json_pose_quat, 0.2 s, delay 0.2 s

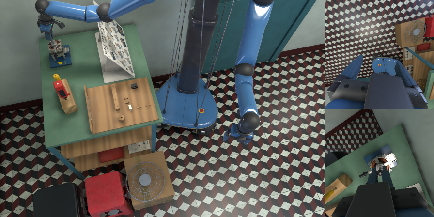R 144 -870 187, 2 -20 -98, -99 -10 0, 17. L 594 231 158, 0 0 -100, 0 -100 0, 94. Base. Camera 1103 -108 1356, -46 -3 -89, -15 99 4
{"right": {"position": [0.144, -0.870, 0.187], "rotation": [0.067, 0.738, -0.667, 0.073], "gripper": 0.017}, "left": {"position": [0.594, 0.231, 0.158], "rotation": [0.000, -1.000, 0.000, 0.000], "gripper": 0.094}, "base": [0.000, 0.000, 0.000]}

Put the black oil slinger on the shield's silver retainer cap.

{"right": {"position": [0.144, -0.870, 0.153], "rotation": [0.068, 0.738, -0.667, 0.074], "gripper": 0.011}}
